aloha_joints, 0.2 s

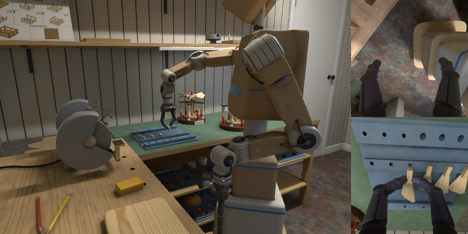R joints 89 22 -122 59 -61 15 91, 480 -309 858, 0 0 -100, 77 64 0, 5, tips 0 -12 145, 0 10 146. L joints -34 -7 0 115 32 -78 54, 130 290 705, 0 0 -100, 0 -100 0, 126, tips 0 75 146, 0 -74 147. Torso joints 557. Base. Camera 116 1037 1263, 22 -94 -24, -97 -23 -1
[-0.592, -0.129, -0.001, 2.004, 0.562, -1.367, 0.946, 1.00, 0.000, 0.075, 0.146, 0.000, -0.074, 0.147, 1.562, 0.391, -2.133, 1.034, -1.057, 0.261, 1.590, 0.04, 0.000, -0.012, 0.145, 0.000, 0.010, 0.146, 0.557, 0.000, 0.000, 0.000]

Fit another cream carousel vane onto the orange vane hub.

[-0.592, -0.130, 0.000, 2.004, 0.561, -1.367, 0.945, 1.00, 0.000, 0.075, 0.146, 0.000, -0.074, 0.147, 1.628, 0.415, -2.115, 1.101, -1.110, 0.266, 1.579, 0.00, 0.000, 0.010, 0.133, 0.000, -0.021, 0.126, 0.557, 0.000, 0.000, 0.000]
